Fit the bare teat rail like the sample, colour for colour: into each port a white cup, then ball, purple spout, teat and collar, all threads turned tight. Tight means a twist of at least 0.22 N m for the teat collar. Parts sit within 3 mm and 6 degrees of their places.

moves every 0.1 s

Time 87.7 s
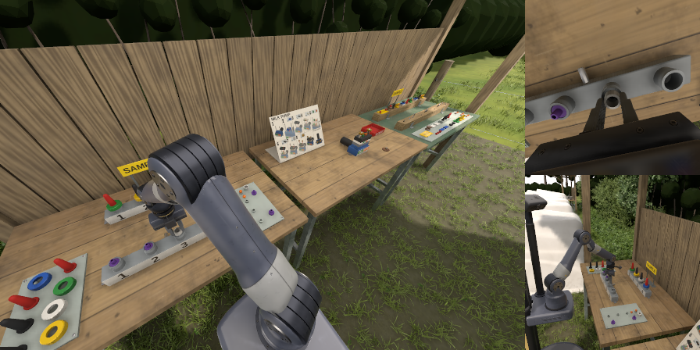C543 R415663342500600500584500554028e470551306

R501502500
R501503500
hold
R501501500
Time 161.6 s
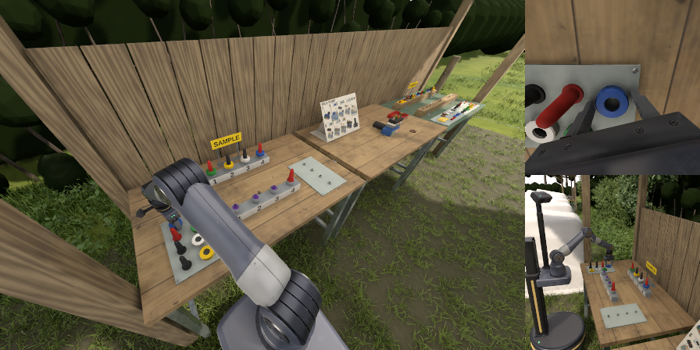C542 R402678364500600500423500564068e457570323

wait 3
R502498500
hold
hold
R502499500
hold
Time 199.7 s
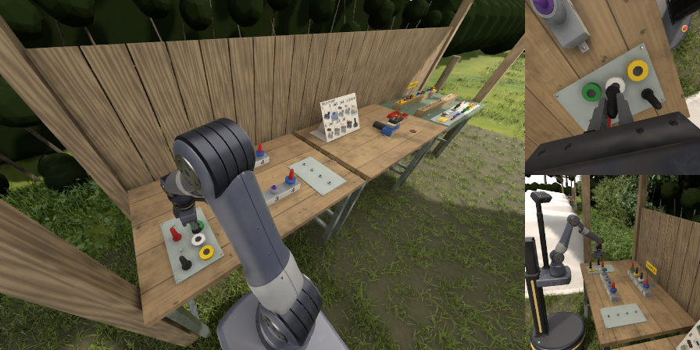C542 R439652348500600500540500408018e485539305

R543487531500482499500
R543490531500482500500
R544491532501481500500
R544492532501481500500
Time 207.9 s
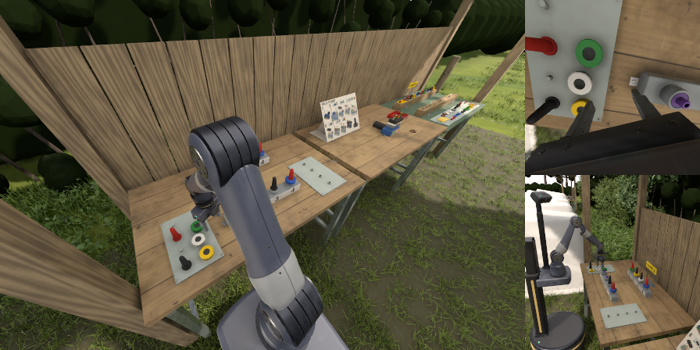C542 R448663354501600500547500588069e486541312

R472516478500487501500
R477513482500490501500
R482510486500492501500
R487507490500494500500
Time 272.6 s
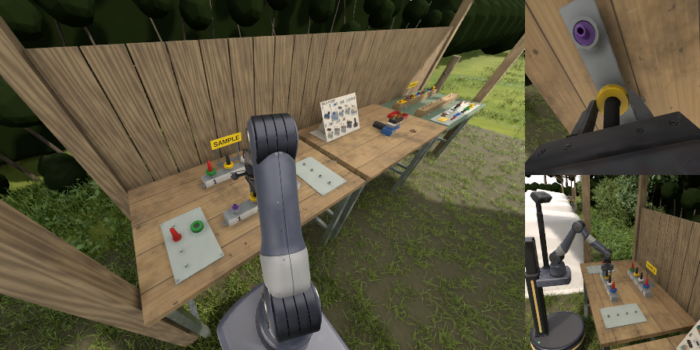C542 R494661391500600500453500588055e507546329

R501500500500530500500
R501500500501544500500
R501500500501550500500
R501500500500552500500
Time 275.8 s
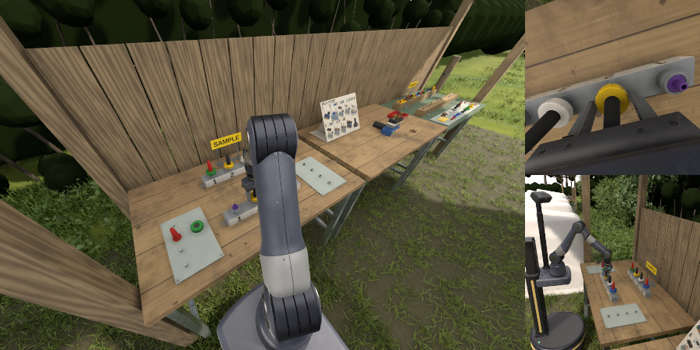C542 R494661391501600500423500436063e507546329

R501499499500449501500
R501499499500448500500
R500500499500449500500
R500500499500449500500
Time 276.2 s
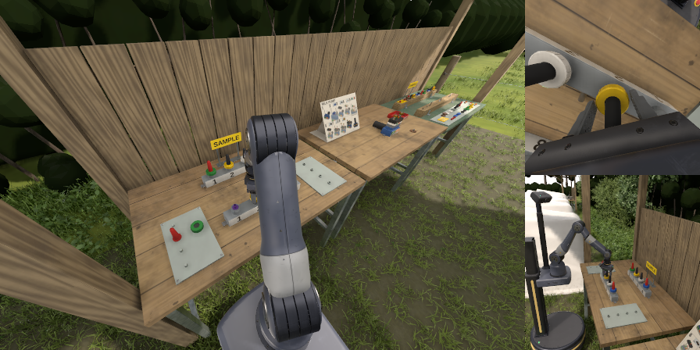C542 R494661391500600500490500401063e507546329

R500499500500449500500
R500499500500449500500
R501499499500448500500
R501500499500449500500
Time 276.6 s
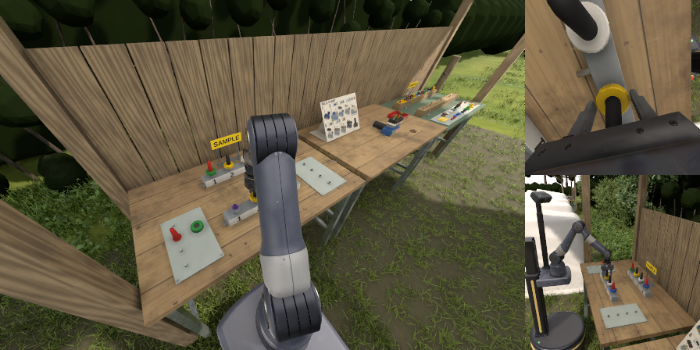C542 R494661391500600500563500422063e507546329

R501500500500449500500
R500499500499449500500
R500499499499448500500
R500500499500449501500
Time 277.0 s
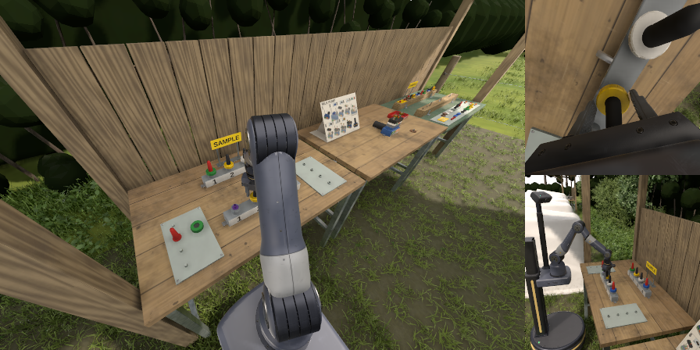C542 R494661391500600500599500489063e507546329

R501500499500449501500
R501499499500449500500
R500499499500448500500
R500499499500448500500
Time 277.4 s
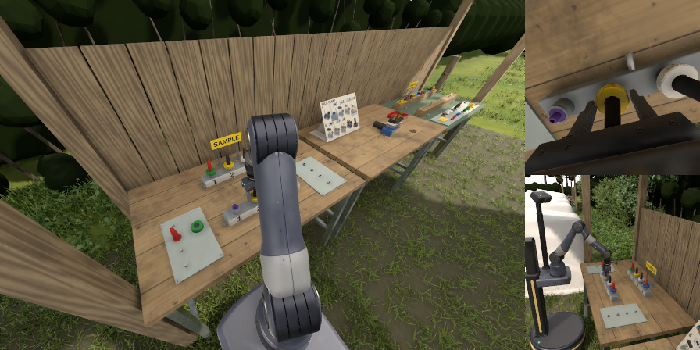C542 R494661391500600500579500562063e507546329

R500500500500448500500
R500500500500449500500
R501500499500449500500
R501499499500449500500
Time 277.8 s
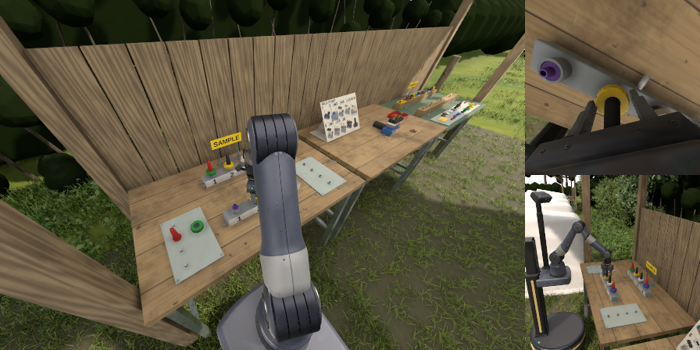C542 R494661391500600500512500599063e507546329

R500499499500449500500
R500499499500452500500
R501500499500471500500
R501500500500490500500
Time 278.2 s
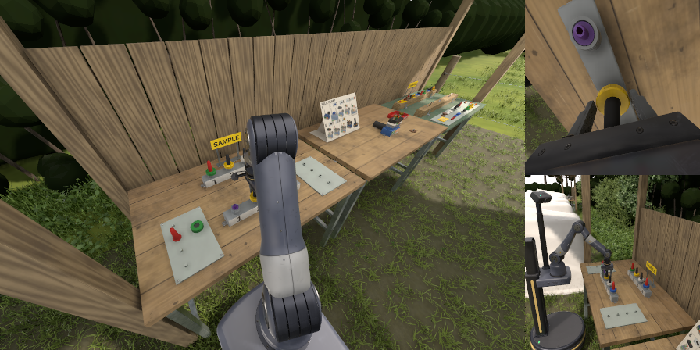C542 R494661391500600500450500587063e507546329

hold
hold
R500499499500507500483
R500499499500516500500
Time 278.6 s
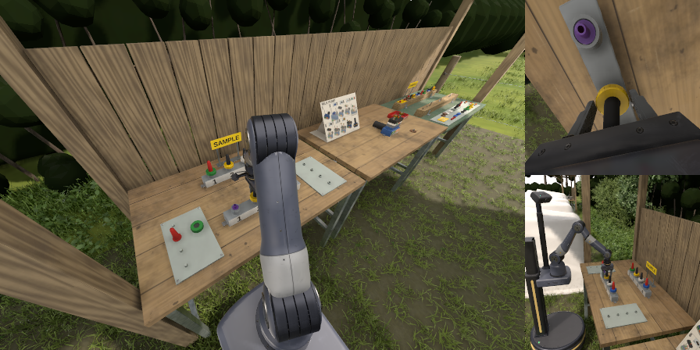C542 R494661391500600500452500588061e507546329

R500499499500531500500
R501500499500544500500
R501500499501550500500
R501500499501552500500
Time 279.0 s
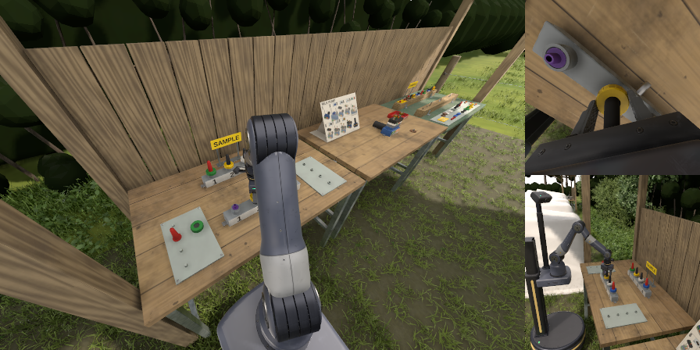C542 R494661391500600500510500600055e507546329

R501500499500552500500
R501500499500552500500
R501500499501551500500
R501500499500552500500
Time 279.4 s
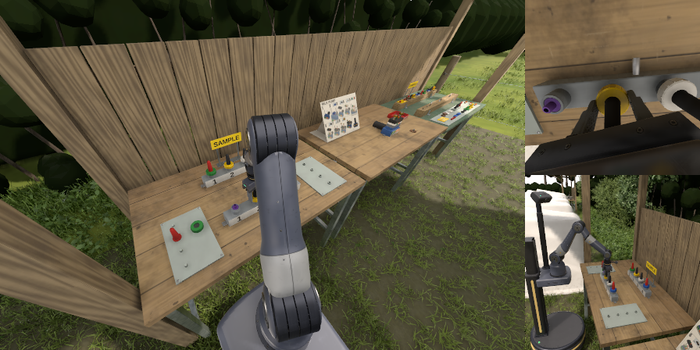C542 R494661391499600500577500563055e507546329

R501500499500552499500
R500500499500552499500
R500500499500552499500
R500500499500552499500
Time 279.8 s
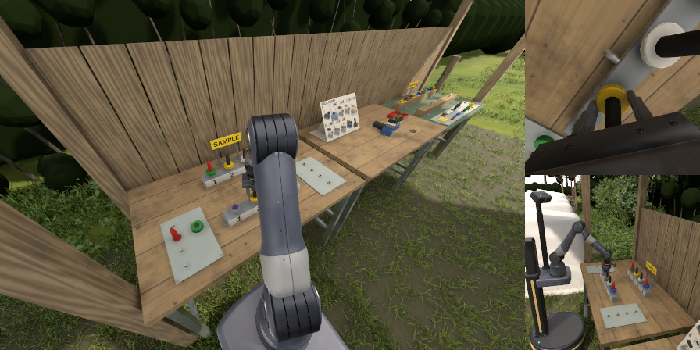C542 R494662391499600500599501490055e507546329

R500500499500552499500
R500500499500552499500
R500500499500551499500
R500500499500552500500
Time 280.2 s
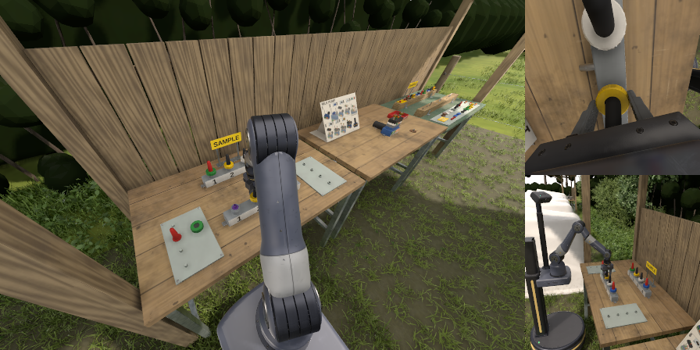C542 R494662391500600501563501422055e507546329

R500500499499552500500
R500500499499552500500
R500500499500551500500
R500500499500552500500
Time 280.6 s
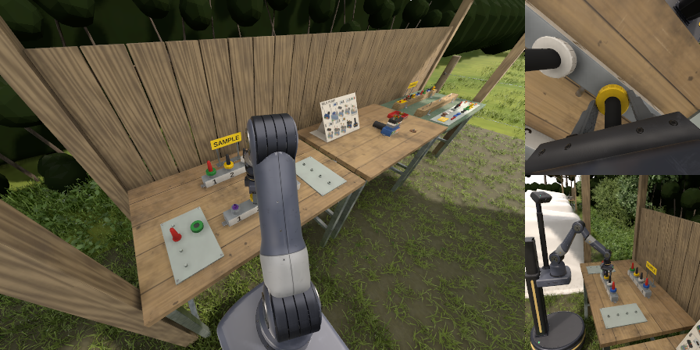C542 R494662391500600500490500401055e507546329

R500500499500552500500
R500500499500551500500
R500500499500552500500
R500500499500548500500
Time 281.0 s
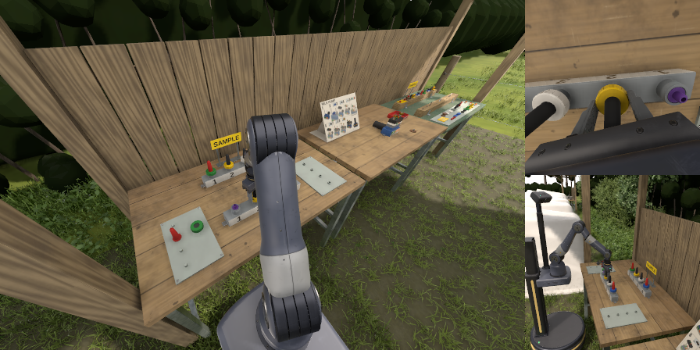C542 R494662391500600500422500437055e507546330

R500500499500530500500
R500499499500511500500
hold
hold
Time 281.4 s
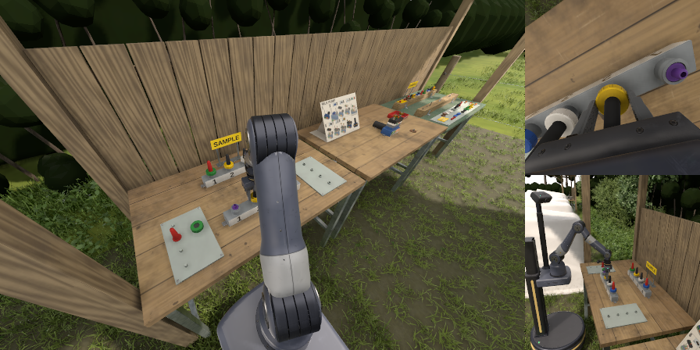C542 R494662391500600500408500460055e507546330

R500499499500492500510
R500499499500481500508
R500499500500467500500
R501500500500455500500
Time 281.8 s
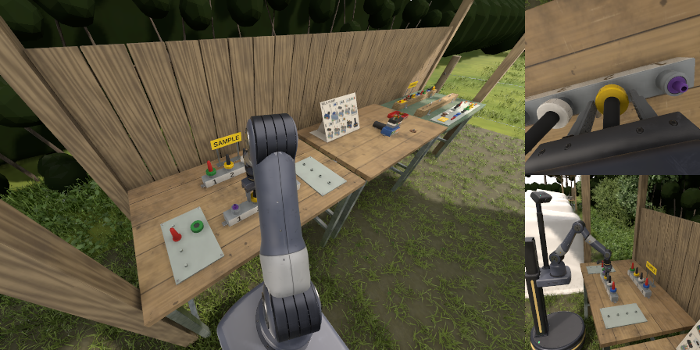C542 R494662391500600500423500436063e507546330

R501500500500450500500
R501500499500449501500
R500499499500449501500
R500499499500449500500
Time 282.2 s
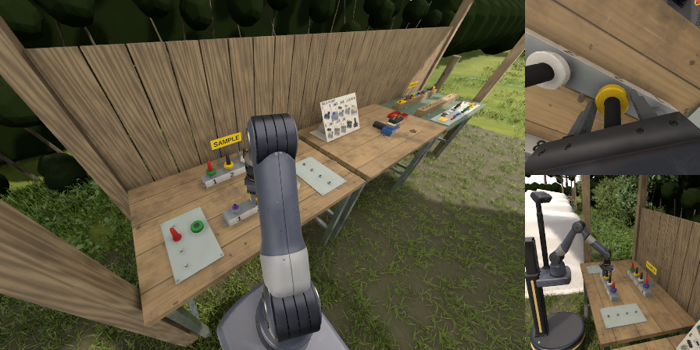C542 R494662391500600500489500401063e507546330

R500499500500448500500
R501500500500448500500
R501500500500448500500
R500499499500449500500
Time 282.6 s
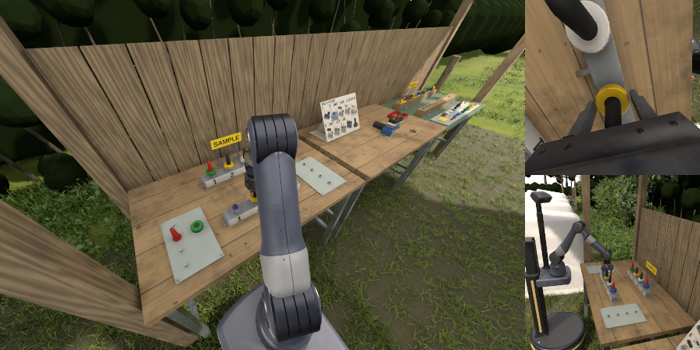C542 R494662391500600500563500423063e507546330

R500499499500450500500
R500500499500449500500
R501500499500448500500
R501499499500449500500
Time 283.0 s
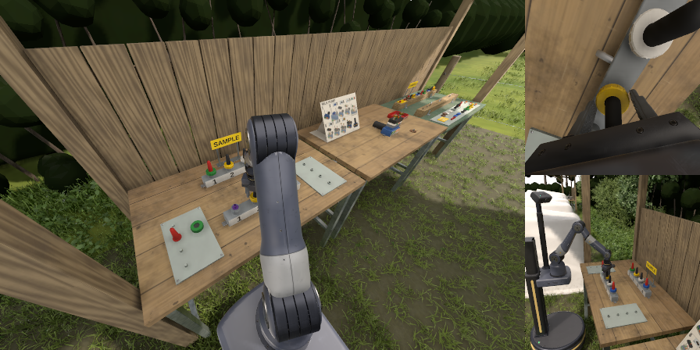C542 R494662391500600500599500489063e507546329

R500499500500449500500
R500499500500449500500
R500500499500449500500
R501500499500448500500
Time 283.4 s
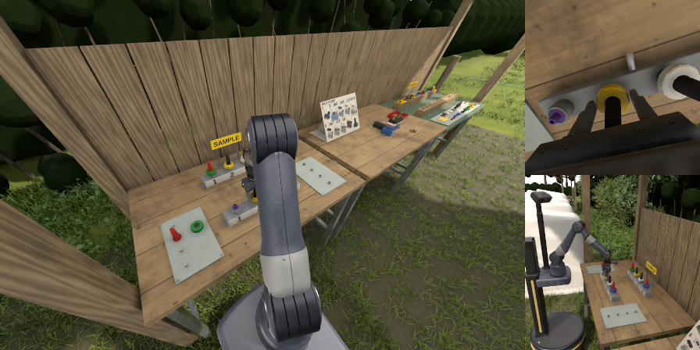C542 R494662391500600500579500562063e507546329

R501499499500448500500
R500499500500449500500
R500499500500449500500
R500500499500449500500
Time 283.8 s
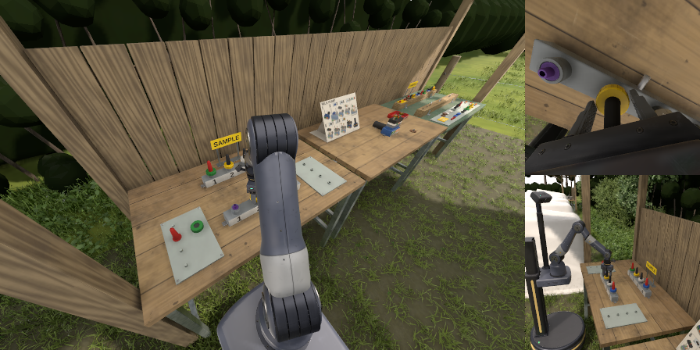C542 R494662391500600500512500599063e507546330

R501500499500449500500
R501499499500452500500
R500499500500471500500
R500500500500489500500
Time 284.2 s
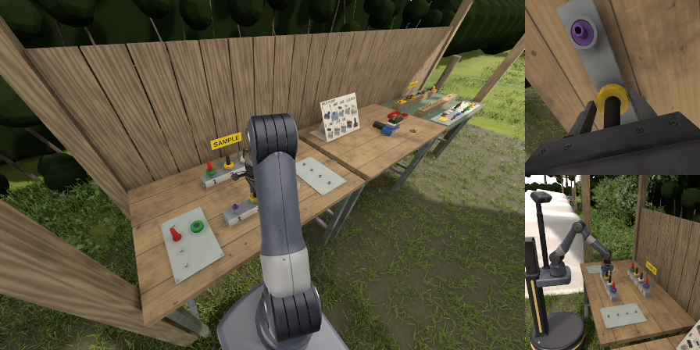C542 R494662391500600500451500587063e507546330

hold
R501499499
R501499499500502500483
R500499499500507500500
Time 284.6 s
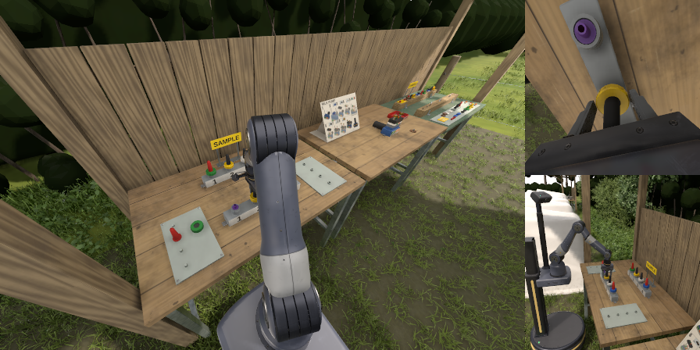C542 R494662391500600500450500586058e507546330

R500500499500515500500
R500500499500530500500
R500500499500544500500
R500500499500550500500
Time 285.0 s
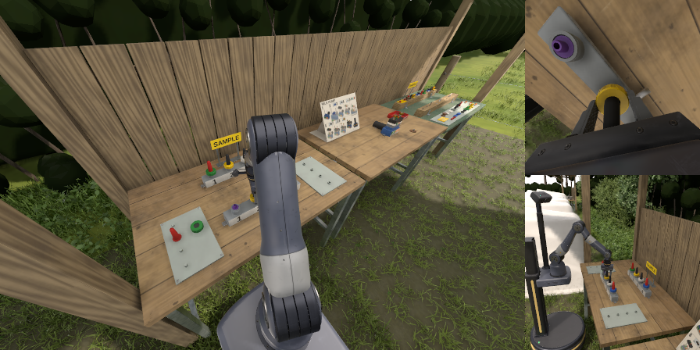C542 R494662391500600500490500600054e507546330

R500500499500551500500
R500500499500552500500
R500500499500551499500
R500500499500551499500
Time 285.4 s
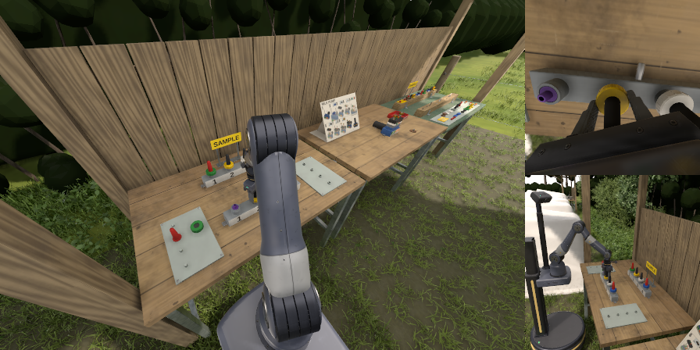C542 R494662391500600500563500577054e507546330

R500500499500551500500
R500500499500551500500
R500500499500552499500
R500500499500551499500
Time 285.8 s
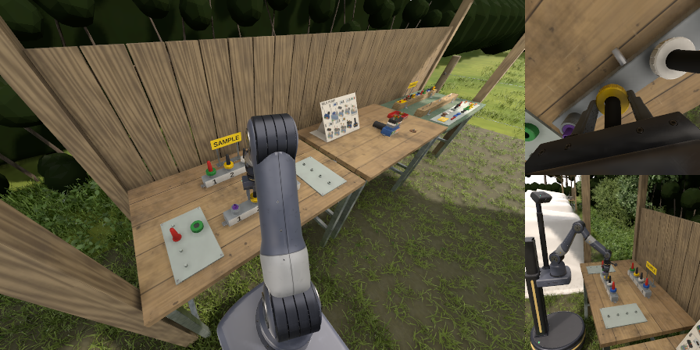C542 R494662391499600500599501511054e507546330

R500500499500552499500
R500500499500551499500
R500500499500551499500
R500500499500552499500
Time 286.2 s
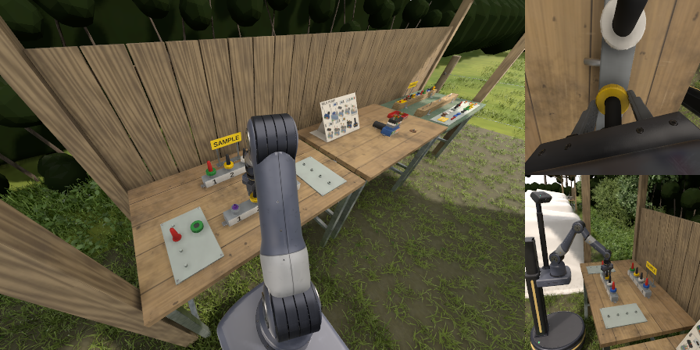C542 R494662391499600500578501437054e507546330

R500500499500549499500
R500500499500542499500
R500500499499534499500
R500500499499531500500
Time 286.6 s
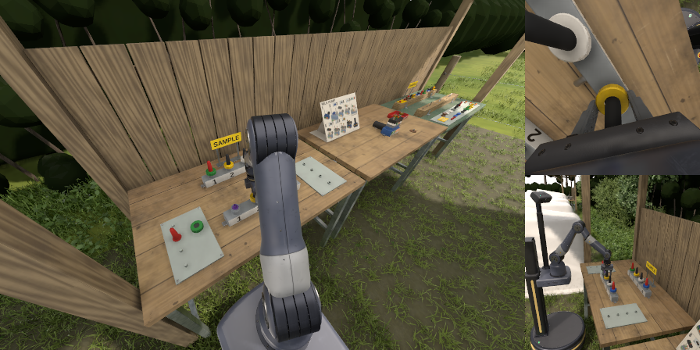C542 R494662391500600501525501403054e507546330

R500500499499529500500
R500500499499530500500
R500500499500532500500
R501500499500533500500
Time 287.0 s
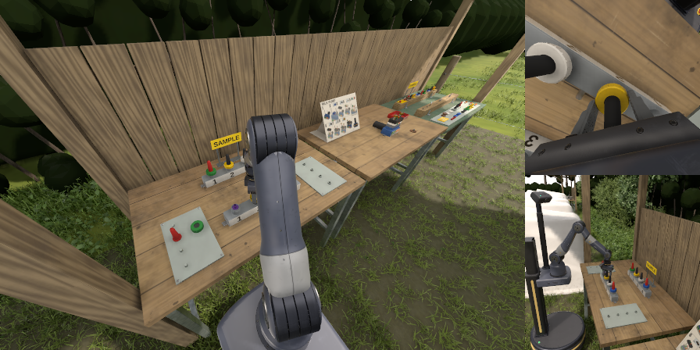C542 R494662391500600500483500401056e507546330

R501500499500530500500
R501500499500520500500
hold
hold
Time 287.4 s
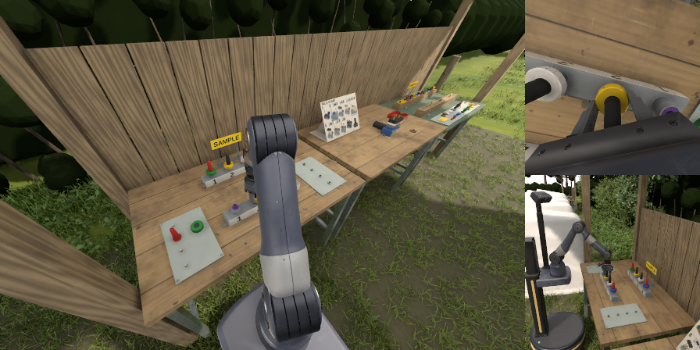C542 R494662391500600500458500409055e507546330

R501500499500503500510
R501499499500503500508
hold
hold
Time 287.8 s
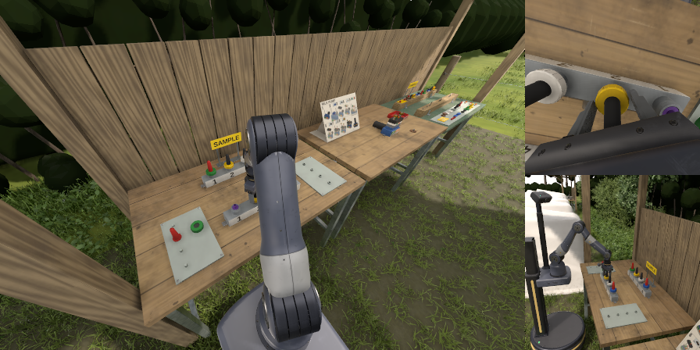C542 R494662391500600500456500410063e507546330

hold
R500496499
R500492499
R501485499
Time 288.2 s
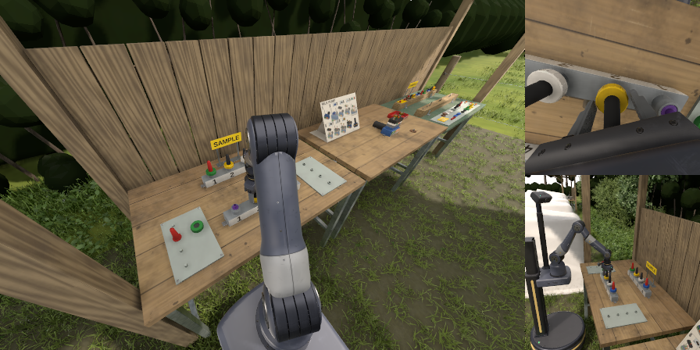C542 R494661391500600500455500411063e507545329

R501478500
R500470499
R498464498500499500500
R493462495500496500500
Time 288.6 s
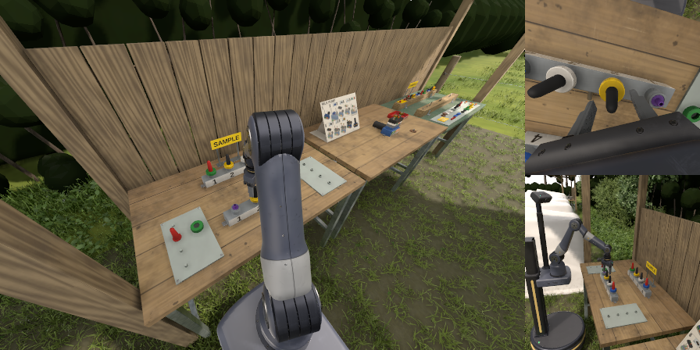C542 R494648390500600500456500410063e508541322

R487463493499494500500
R479469489499491500500
R472476486500487500500
R466485482500484500500
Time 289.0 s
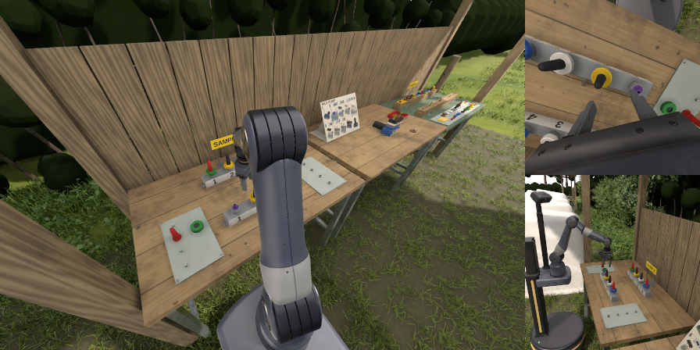C542 R485635386500600500469500405063e507537314

R463492480500483500500
R461497479500482500500
R459501478500481500500
R459506479500482500500
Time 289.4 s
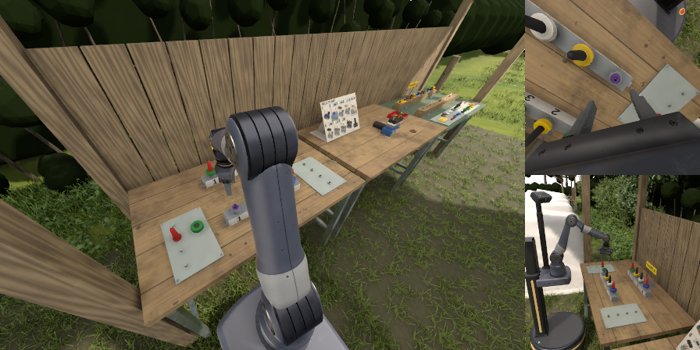C542 R467633377501600501496501400063e501536310

R460509479499482501500
R460511479499481501500
R460512479500482501500
R459514479500482501500
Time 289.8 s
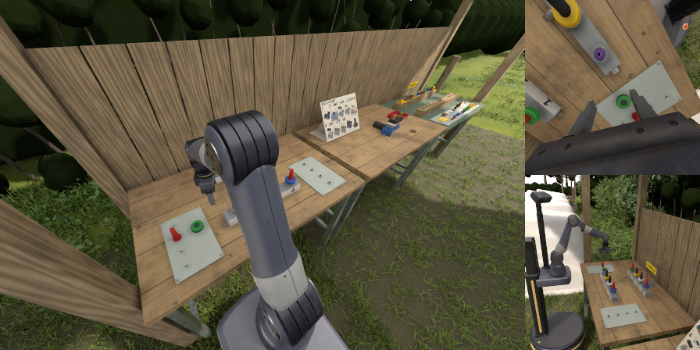C542 R449638368500600500524500403063e494537309

R459515479500481500500
R459516479500481500500
R460518479500482501500
R461519480500482501500
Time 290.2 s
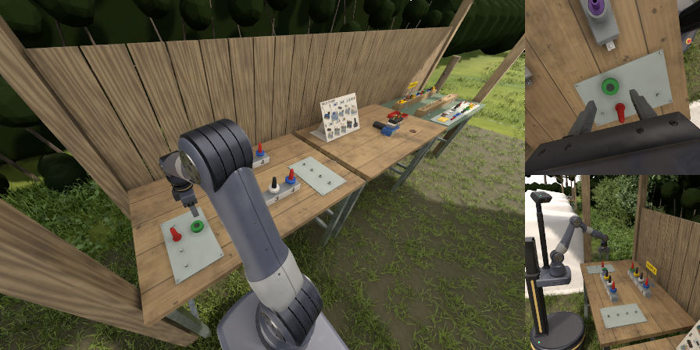C542 R431645359501600500551500414063e483542310

R462520480500482501500
R466519482500484500500
R471517484500487500500
R478513488499490501500
